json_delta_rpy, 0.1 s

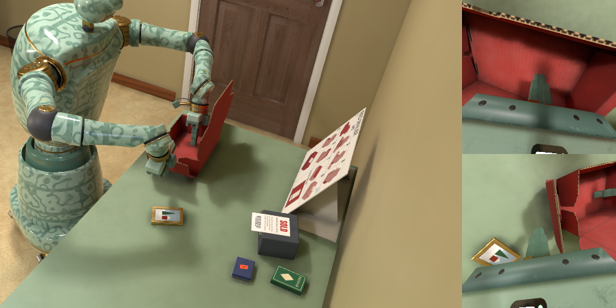R 593 -249 850, -2 44 -90, -3 90 44, 0. L 575 38 778, 7 -26 -96, -4 96 -27, 0. Base. Camera 1064 -1343 1830, -19 78 -59, 93 34 15

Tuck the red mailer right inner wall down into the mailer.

{"right": {"position": {"x": 0.3, "y": 16.1, "z": -3.2}, "rotation": {"roll": 0.2, "pitch": 0.0, "yaw": 0.1}}}
